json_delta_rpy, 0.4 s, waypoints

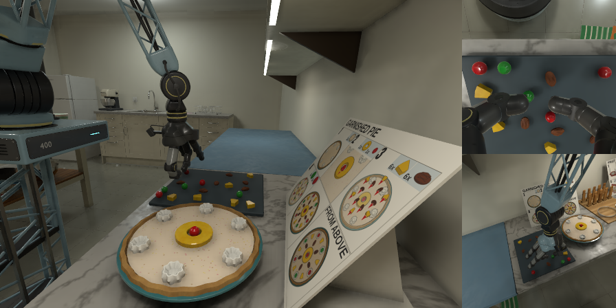R 525 47 61, 1 9 -100, 14 99 9, 25, tips 0 -26 158, 30 124 157, 0 23 160, -30 124 157. Camera 714 -603 305, -4 97 -25, 100 5 3

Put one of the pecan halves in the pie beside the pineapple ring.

{"arm": {"position": {"x": -9.2, "y": 25.6, "z": -18.0}, "rotation": {"roll": 0.4, "pitch": 0.2, "yaw": 0.3}, "grip": 0.17, "thumb": {"thumb_x": 0.0, "thumb_y": -0.4, "thumb_z": 0.1}, "index": {"index_x": 0.0, "index_y": -0.4, "index_z": 0.5}, "middle": {"middle_x": 0.0, "middle_y": -0.5, "middle_z": -0.1}, "ring": {"ring_x": 0.0, "ring_y": -0.4, "ring_z": 0.4}}}
